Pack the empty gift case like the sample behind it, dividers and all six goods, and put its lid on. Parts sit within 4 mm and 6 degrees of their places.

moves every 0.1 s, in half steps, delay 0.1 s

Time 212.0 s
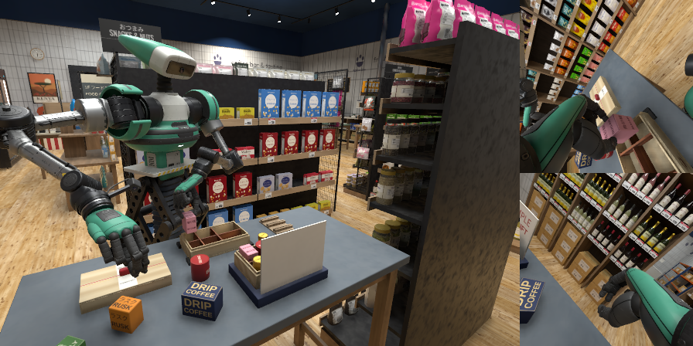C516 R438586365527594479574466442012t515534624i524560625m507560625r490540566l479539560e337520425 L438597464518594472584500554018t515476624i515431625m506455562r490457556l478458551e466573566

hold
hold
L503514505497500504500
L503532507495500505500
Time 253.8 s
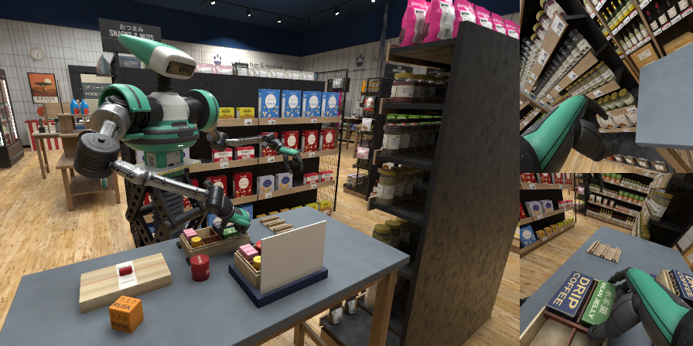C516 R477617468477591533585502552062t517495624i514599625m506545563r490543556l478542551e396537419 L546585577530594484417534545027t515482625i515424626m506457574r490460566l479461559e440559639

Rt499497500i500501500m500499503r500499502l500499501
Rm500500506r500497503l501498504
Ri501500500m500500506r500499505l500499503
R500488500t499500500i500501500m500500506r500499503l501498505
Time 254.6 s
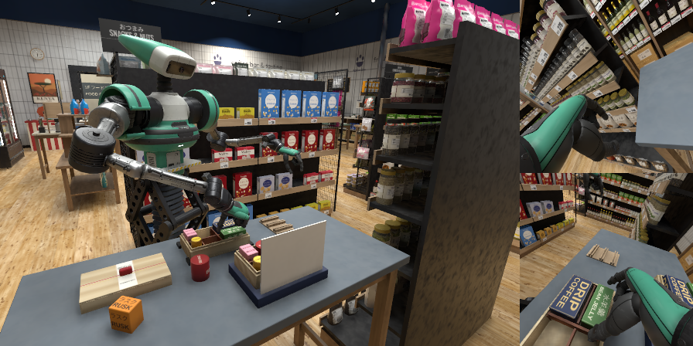C516 R476607466479593530584502554055t515499625i515594626m506543574r490540565l479539559e392531416 L546586577530594484417534545027t515482625i515424626m506457574r490460566l479461559e441559639

R449456429476482475500t500511500i500490500
R438478412474478468500t500504500i500495500l500500499
R435488406474476466500t501511500i501488500m500500498r500500498l500500498
R437492406476476469500t500503500i500498500m500500501r499500500l500499500
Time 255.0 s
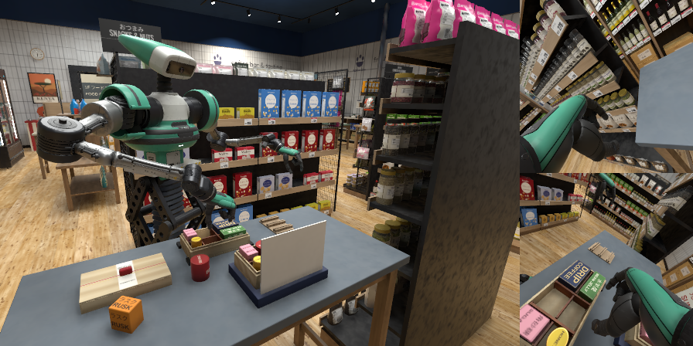C516 R463600446499600509574494567035t515512625i515580626m506543573r490540565l479539559e373525413 L546585577530594484417534545027t515482625i515424626m506457574r490460566l479461559e440559639

R437492406477478471500t500508500i500493500m500501500r500500499l500500499
R437496406479478471500t499498500i499504500m500500501r500500501l500500501
R437500406481476474500t500497500i500503500
R437504404482476478500
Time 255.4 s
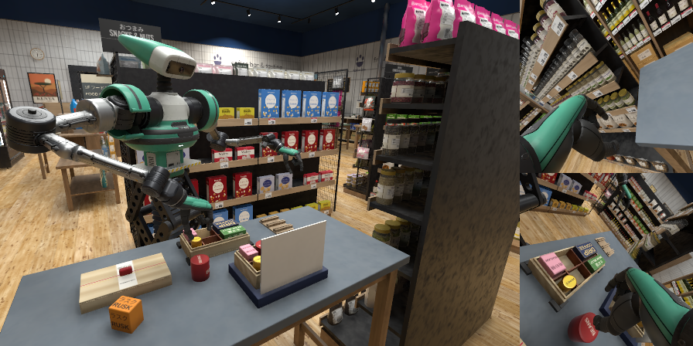C516 R451599426519598497560491579037t515511625i515583626m506543574r490540566l479539560e356519416 L546585577530594484417534545027t515482625i515424626m506457574r490460566l479461559e440559639

R438506400483476480500
R438510400485476485500
R440514403488476488500
R439518405489476494500
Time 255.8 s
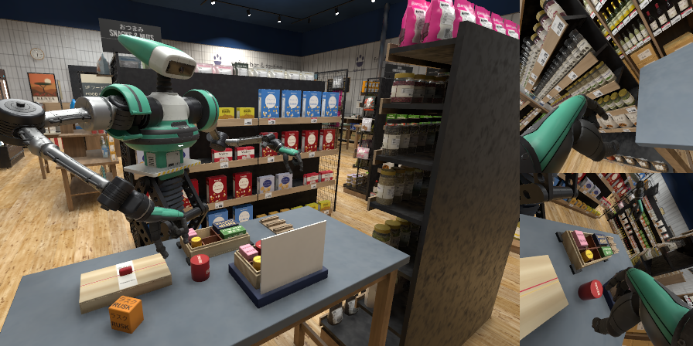C516 R439601408530595492547492588038t515510625i515583626m506543574r490540566l479539560e350516418 L546585577530594484417534545027t515482625i515424626m506457574r490460566l479461559e440559639

R441522403490476498500
R443524403490478500500
R445526406492478500500
R449522417492480500500
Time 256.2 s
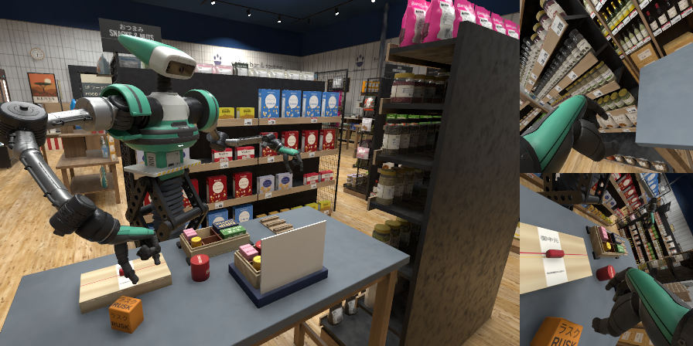C516 R427605388534594492532497595038t515510625i515583626m506543574r490540566l479539560e355519416 L546585577530594484417534545027t515482625i515424626m506457574r490460566l479461559e440559639

R458518433493484503500e537518489
R472512456493488503500
R490504480496494501500
hold
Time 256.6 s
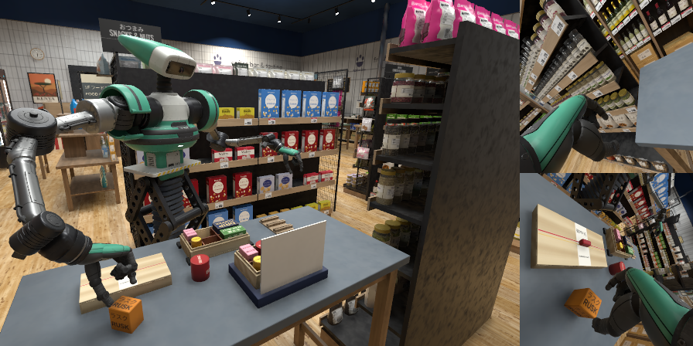C516 R421608378534594492523500597038t515510625i515583626m506543574r490540566l479539560e360522415 L546585577530594484417534545027t515482625i515424626m506457574r490460566l479461559e441559639

hold
hold
hold
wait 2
R504512499
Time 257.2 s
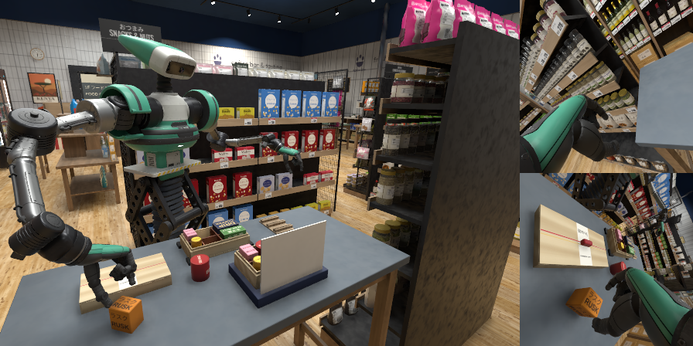C516 R421608379534594492523500597038t515510625i515583626m506543574r490540566l479539560e360522415 L546585577530594484417534545027t515482625i515424626m506457574r490460566l479461559e441559639

R506524499500502500500
R506530499
R502530498
R502528500
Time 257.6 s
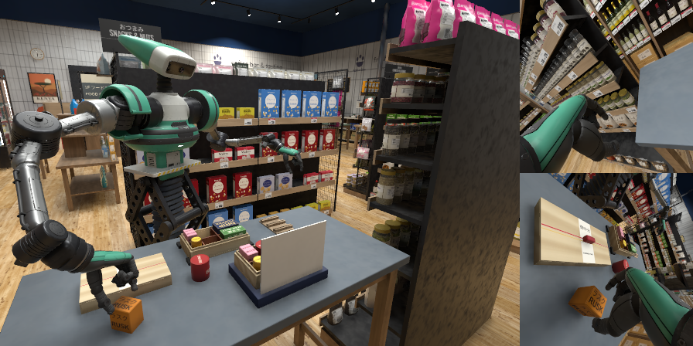C516 R422613378534594492524500597038t515510625i515583626m506543574r490540566l479539560e363525415 L546585577530594484417534545027t515482625i515424626m506457574r490460566l479461559e441559639

R500524500
R500514502
hold
hold
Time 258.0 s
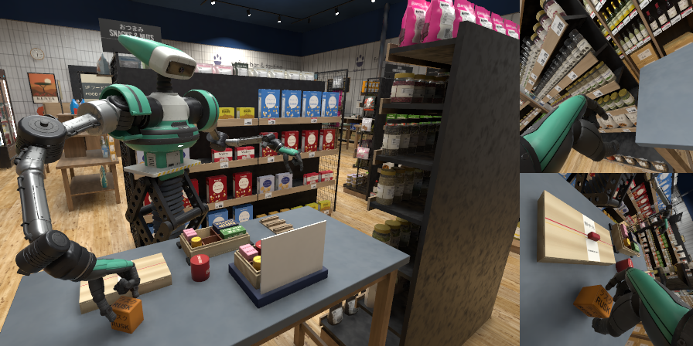C516 R422617379534594492524500597038t515510625i515583626m506543574r490540566l479539560e364526415 L546585577530594484417534545027t515482625i515424626m506457574r490460566l479461559e441559639

Rt500503500i500498500
Rt500505500i500495500
Rt500505500
Rt500504500i500495500
Rt500504500i500495500
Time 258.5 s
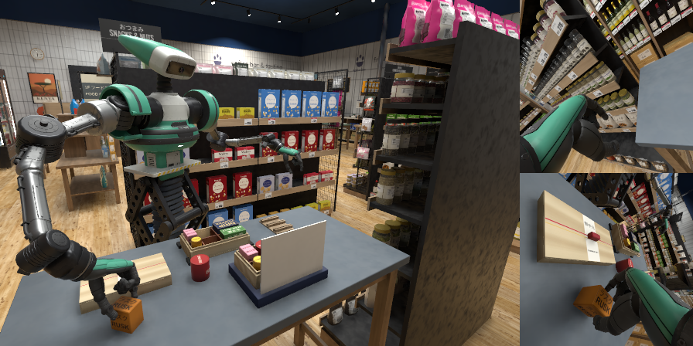C516 R422617379534594492524500597030t515515625i515578626m506543574r490540566l479539560e364526415 L546585577530594484417534545027t515482625i515424626m506457574r490460566l479461559e441559639

Ri500495500
Rt500504500i500494500
Rt500504500i500499500
Rt500505499i500494499
Rt501513498i502486497m500500497r500500497l500500498
Rt502521495i503477494l501500497
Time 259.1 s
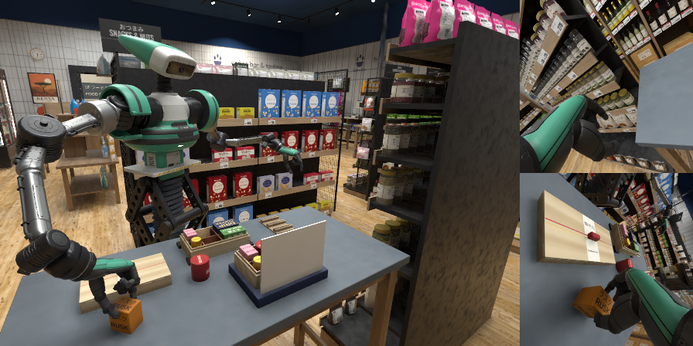C516 R422616379534594492524500597025t515518625i515574626m506543574r490540566l478539560e364526415 L546585577530594484417534545027t515482625i515424626m506457574r490460566l479461559e441559639

Rt502523495i503477494m500500497r500500497
Rt501524494i502477493m500500497r500500497l501501497
Rm500500497r500500497
Rm500500497r500500497l500500498
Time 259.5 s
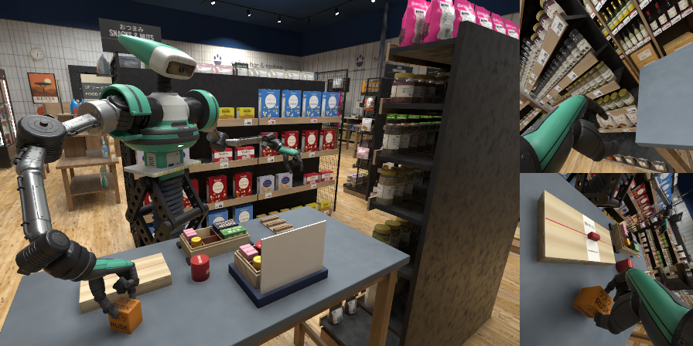C516 R422617379534594492524500597023t515519624i515572625m507543569r490540562l479540556e364526415 L546585577530594484417534545027t515482625i515424626m506457574r490460566l479461559e441559639

Rm500500497r500500497l500500498
hold
R500496500m500500497r500501498l500501498
R500480500
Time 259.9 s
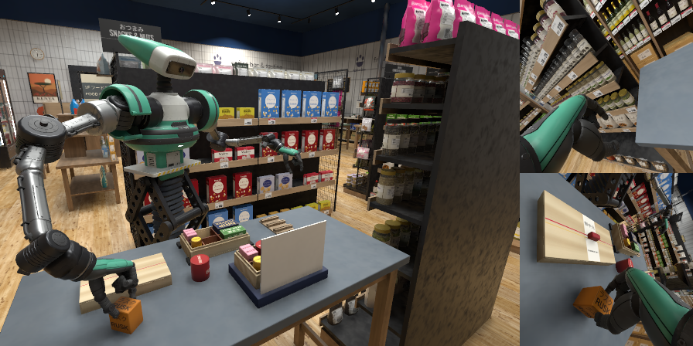C516 R422616379534594492524500597023t515520624i514572625m507543566r490540558l479540553e364526415 L546585577530594484417534545027t515482625i515424626m506457574r490460566l479461559e441559639

R500458500
R498432500m500501498r500501498l500501498
R499414504500502500500
R508412522502518500500
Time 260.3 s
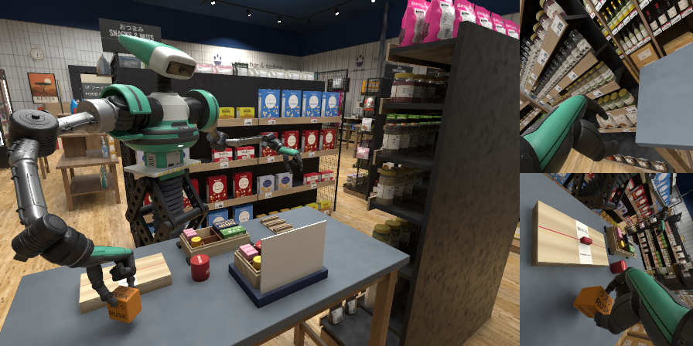C516 R422604379534594491525500597024t515520624i514572625m507544563r490541556l478541551e358520415 L546585577530594484417534545027t515482625i515424626m506457574r490460566l479461559e441559639

R520424545502534500500m500501500r499502499
R528454565502550498500
R536478578502562498500
R536494585502568498500e439470533
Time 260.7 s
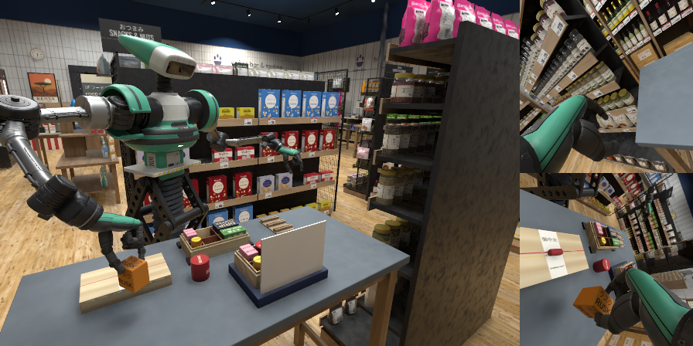C516 R428594390528594481555501584024t515520624i514572625m507545563r490543556l478542551e344511421 L546585577530594484417534545027t515482625i515424626m506457574r490460566l479461559e441559639

R537496583502566498500e456472528
R533496570503554496500e472476519
R526500556503542496500e490476508
R521498547500536498500
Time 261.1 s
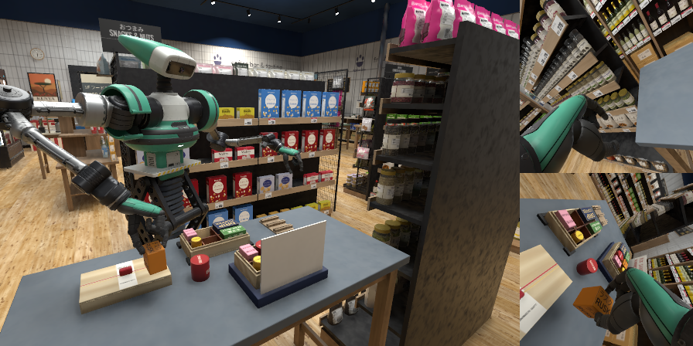C516 R434593404519594471583501556024t515520624i514572625m507545563r490543556l478542551e338506425 L546585577530594484417534545027t515482625i515424626m506457574r490460566l479461559e441559639

R520498545502534498500
R520498545502530498500
R520498543502528498500
R519498540502528498500
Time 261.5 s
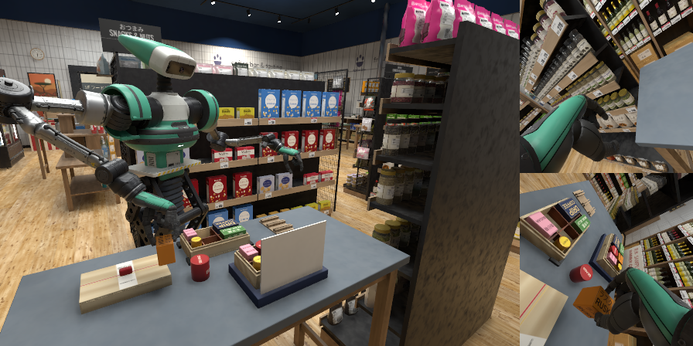C516 R437593412512594467593501536024t515520624i514572625m507545563r490543556l478542551e339503424 L546585577530594484417534545027t515482625i515424626m506457574r490460566l479461559e441559639

R517498536502528500500
R520498543502534500500
R526500556502546500500
R534498568500556500500t500523494i504477494
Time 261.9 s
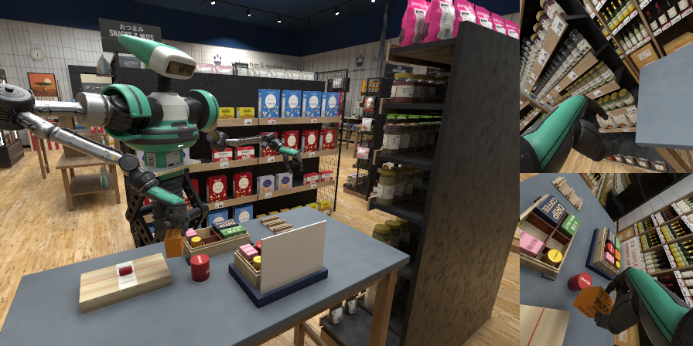C516 R442593423501594466600500505024t515520624i514572625m507545563r490543556l478542551e342509422 L546585577530594484417534545027t515482625i515424626m506457574r490460566l479461559e441559639

R541496573500564500500
R542496575500568500500
R542498577502568502500e643582469
R540498579502568502500e662580485
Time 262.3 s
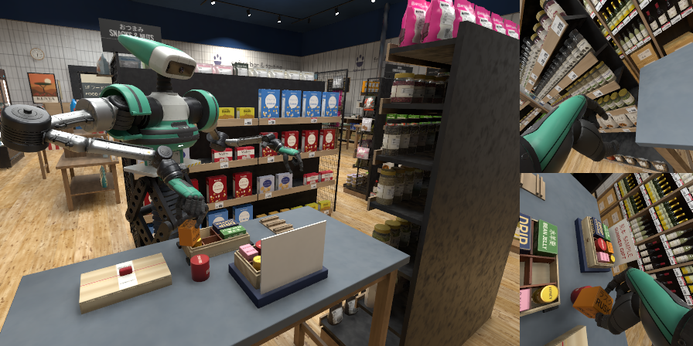C516 R449593437488594469593500465024t514520624i515572625m507545563r490543556l478542551e363524415 L546585577530594484417534545027t515482625i515424626m506457574r490460566l479461559e441559639

R540498577500568502500e670576507
R536500576500566502500
R533502570499558504500e639558539
R529506563501552504500e634506536
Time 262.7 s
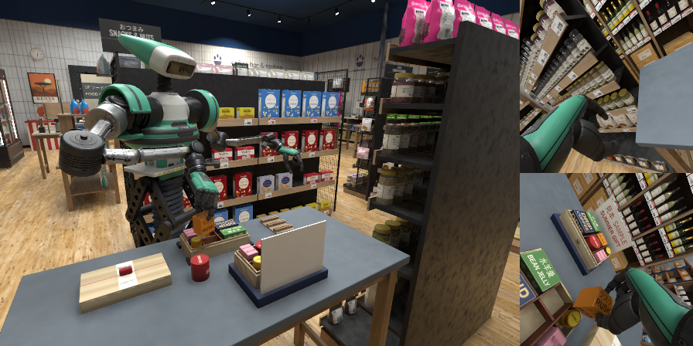C516 R457592452476594476568499427024t513520624i515572625m507545563r490543556l478542551e394538419 L546585577530594484417534545027t515482625i515424626m506457574r490460566l479461559e441559639

R520518545501538504500e605470525
R510530520500522502500t503523494e564468515
R503528507e527486507
R498514502
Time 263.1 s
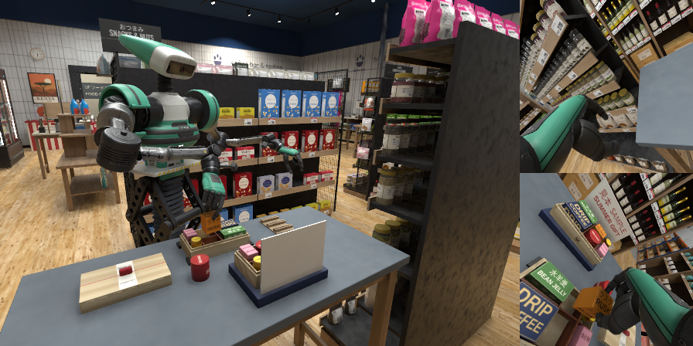C516 R460597459471594481554499416024t514520624i515572625m507545563r490543556l478542551e409533422 L546586577530594484417534545027t515482625i515424626m506457574r490460566l479461559e441559639

hold
hold
hold
hold
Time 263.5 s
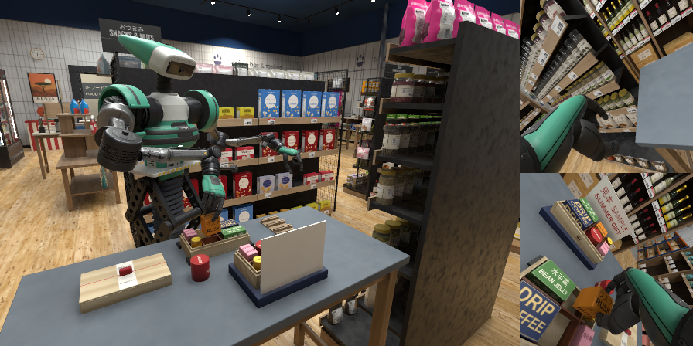C516 R459597459471594481554500416024t514520624i515572625m507545563r490543556l478542551e409533422 L546585577530594484417534545027t515482625i515424626m506457574r490460566l479461559e441559639

hold
hold
R502508498497506504500
R503518496495510505500e520500510
R505532497497508504500t504523494e522496510
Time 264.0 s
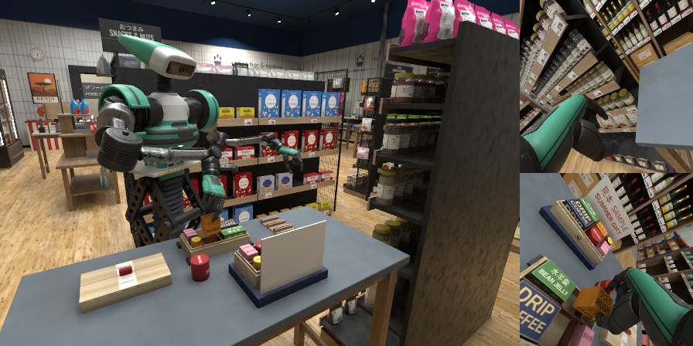C516 R459598458469593481552500414024t514520624i515572625m507545563r490543556l478542551e411534424 L546585577530594484417534545027t515482625i515424626m506457574r490460566l479461559e441559639

R503540496498504502500e515500509
R500548498
R500548500
R500546500
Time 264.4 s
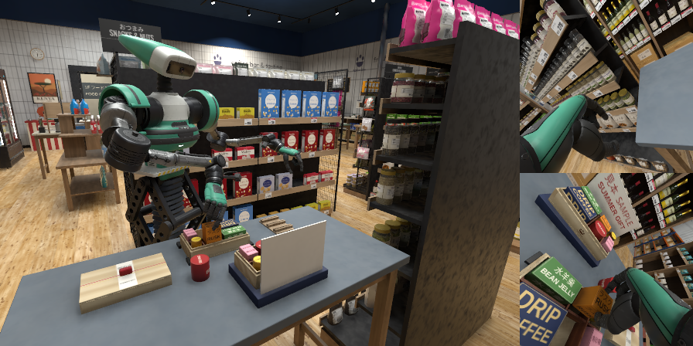C516 R460607458467592480549499413024t515520624i515572625m507545563r490543556l478542551e413536426 L546585577530594484417534545027t515482625i515424626m506457574r490460566l479461559e441559639

R500538498
R500528500
R500518500
R500510500
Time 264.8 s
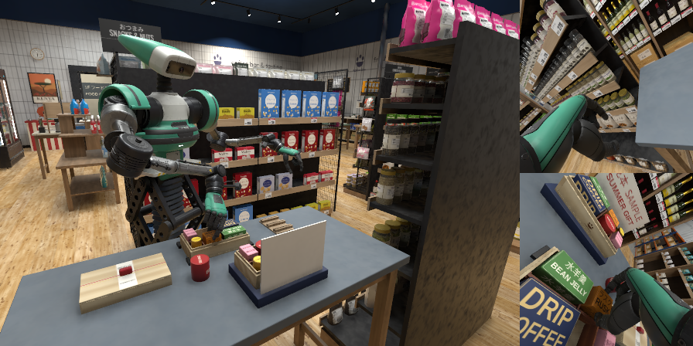C516 R460614458467592480550499413024t516520624i515572625m507545563r490543556l478542551e414539427 L546586577530594484417534545027t515482625i515424626m506457574r490460566l479461559e440559639

hold
hold
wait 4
R500500502
R497498504500498500500
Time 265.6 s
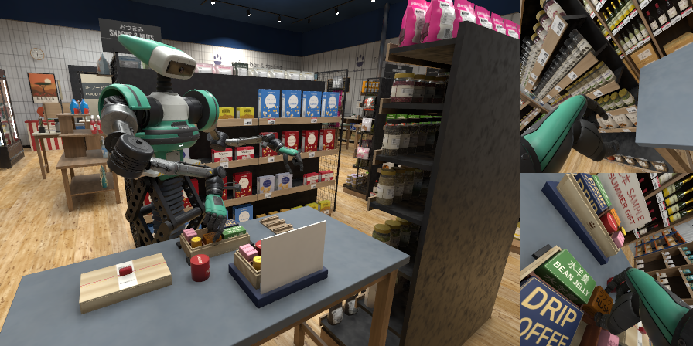C516 R460615458468593480550499413024t516520624i515572625m507545563r490543556l478542551e414539427 L546585577530594484417534545027t515482625i515424626m506457574r490460566l479461559e440559639

R497500504
hold
hold
hold
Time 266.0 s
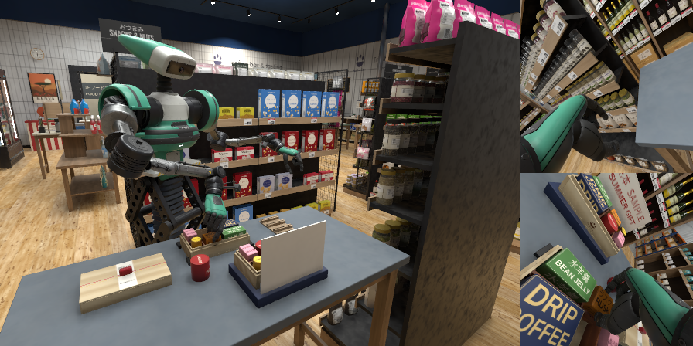C516 R459615458468592480550499414024t516520624i515572625m507545563r490543556l478542551e413539427 L546585577530594484417534545027t515482625i515424626m506457574r490460566l479461559e441559639

hold
hold
Rt501523494
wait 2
R500502500t500512498i501488497
Rt501500500i500499500
Rt501499500i500501500
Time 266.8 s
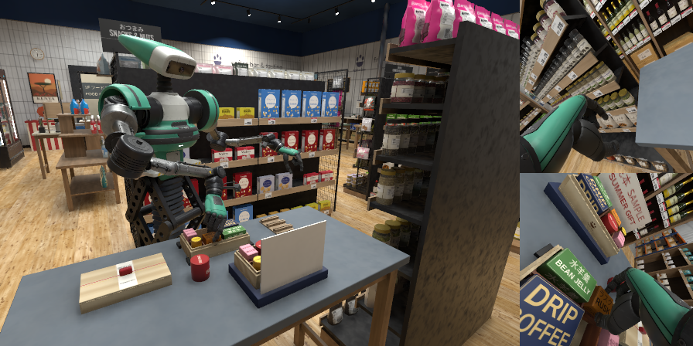C516 R459615458468593480550499414025t515519624i515573625m507545563r490543556l478542551e414539427 L546585577530594484417534545027t515482625i515424626m506457574r490460566l479461559e441559639

Rt501499500i501501500
Rt500498500i500501500
Rt500498500i500502500
Rt500495500i500506500m500499504r500499504l500499503
Rt500497500i500505500m500500506
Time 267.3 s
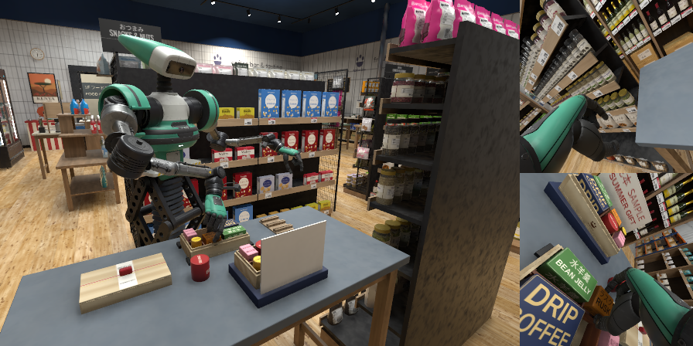C516 R459615458468592480550499414031t515515624i515577626m507545564r490543556l478541551e414539427 L546585577530594484417534545027t515482625i515424626m506457574r490460566l479461559e440559639

R500498500m500500506r500498507l501498506
Rm500500506l500499504
R500488500m500499505r500501503l500500503
R500468500r500500502l500500502e502482492
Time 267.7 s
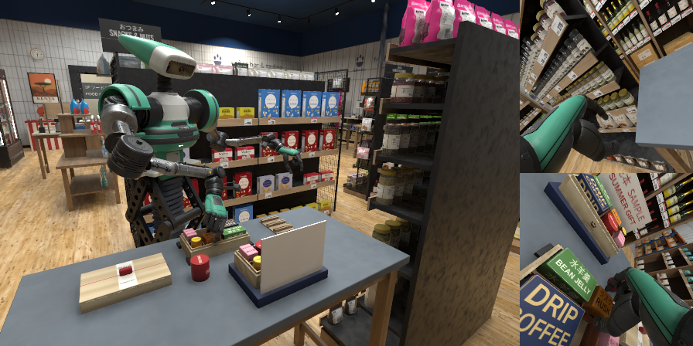C516 R459615458468592480550499414034t515513624i515580626m507544572r490541563l478540557e413539427 L546585577530594484417534545027t515482625i515424626m506457574r490460566l479461559e440559639

R498448487500492500500t500495500i500505500m500499502r500500502e490466480
R496436469500482500500t500491500i500509500r500499502e466452463
R493450442502466498500l501500501
R490484415505450497500
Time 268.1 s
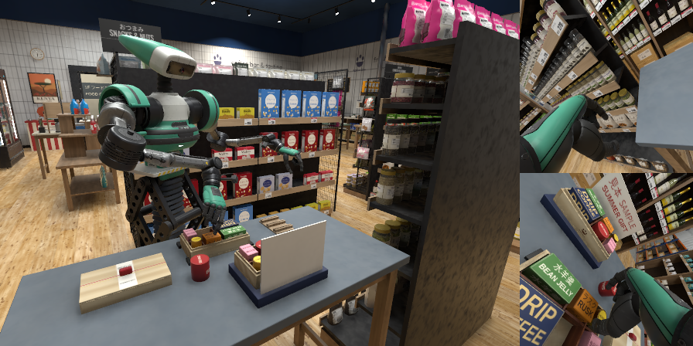C516 R459604452471593477561499421045t515506624i515588626m507543574r490541565l478539558e407530420 L546586577530594483417534544027t515482625i515424626m506457574r490460566l479461559e441559639

R487510398505440495500r500500501
R486518393505438495500
R488516404503442496500
R491512423503452496500
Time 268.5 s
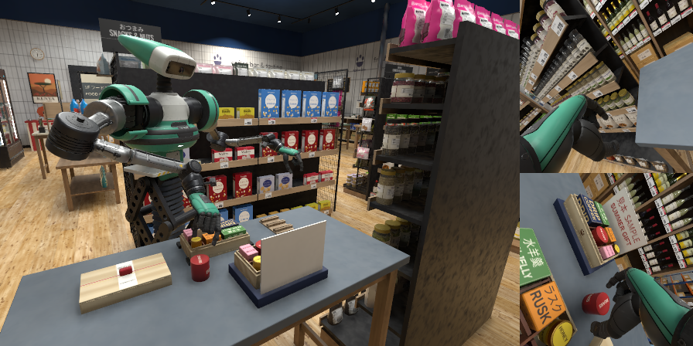C516 R457607431484594471588500452047t515504624i515589626m507543574r490541566l479540559e380522413 L546585577530594484417534545027t515482625i515424626m506457574r490460566l479461559e441559639

R493508450503468496500
R499504475
hold
hold
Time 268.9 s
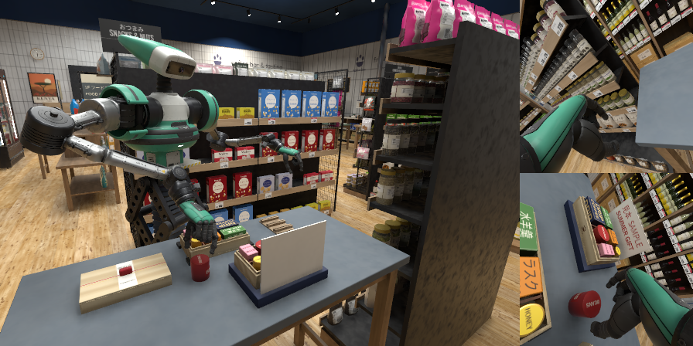C516 R457608424489595470594500465047t515504624i515589626m507543574r490541566l479540559e371521413 L546585577530594484417534545027t515482625i515424626m506457574r490460566l479461559e441559639

hold
hold
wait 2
R496512497e506496499
R495526493
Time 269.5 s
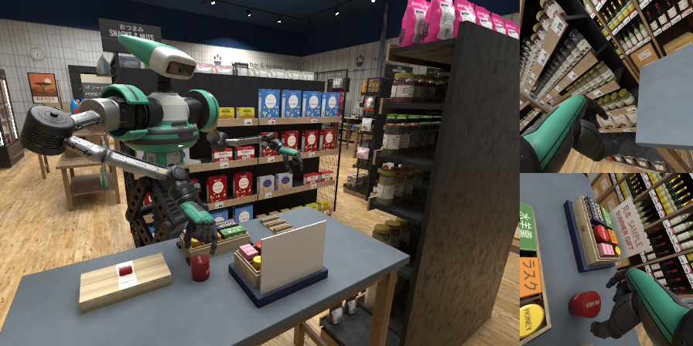C516 R456609424489595470594500465047t515504624i515589626m507543574r490541566l479540559e372520413 L546585577530594484417534545027t515482625i515424626m506457574r490460566l479461559e441559639

R497532493
R498532498
R498530500
R498526500
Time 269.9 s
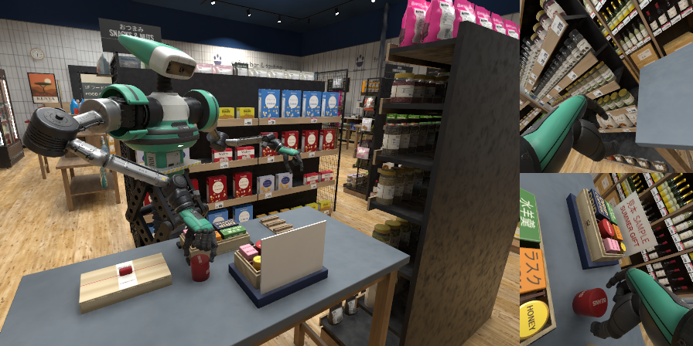C516 R456615423489595470594500465047t515504624i515589626m507543574r490541566l479540559e374522413 L546585577530594484417534545027t515482625i515424626m506457574r490460566l479461559e441559639

hold
R500504500
hold
Rt500506500i500496500
hold
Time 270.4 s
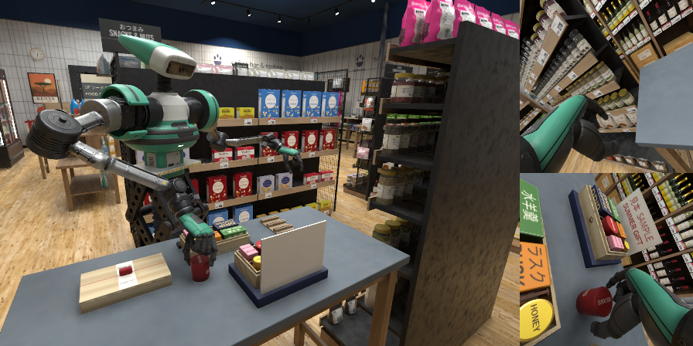C516 R456617423489595470594500465045t515505624i515588626m507543574r490541566l479540559e375523413 L546585577530594484417534545027t515482625i515424626m506457574r490460566l479461559e441559639

Rt500506500i500496500
Rt500505500i500496500
Rt500505500i500496500
Ri500496500
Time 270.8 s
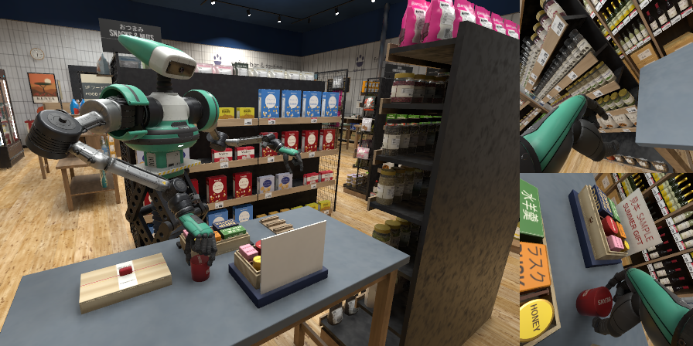C516 R456617423489595470594500465035t515513624i515582626m507543574r490541566l479540559e375523413 L546585577530594484417534545027t515482625i515424626m506457574r490460566l479461559e441559639

Rt500504500i500495500
Rt500502500i500497500
Rt500511499i501489499m500500498r500500498l500500499
Rt501520497i502480497m500500497r500500497l500500497
Rt501522496i502478496m500500497
Rt502524495i502476495m500500497r500500497l501501498
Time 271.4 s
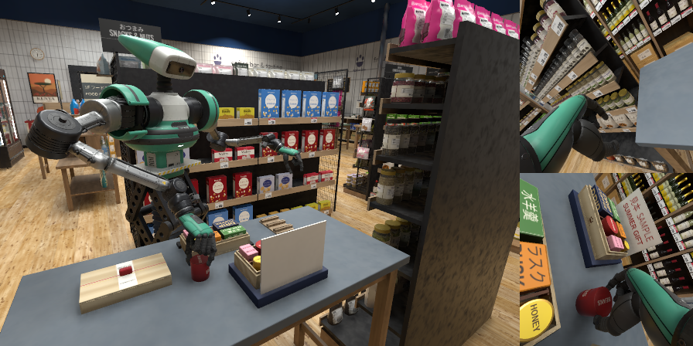C516 R456617423489595470594500465031t515515624i515579625m507543571r490540563l479540556e375523413 L546585577530594484417534545027t515482625i515424626m506457574r490460566l479461559e441559639

Rm500500497r500500497l501501498
Rm500500497l501501498
Rm500500497r500500497l500500498
R500490500
R500472500m500500497r500501497l500500498
R500448500
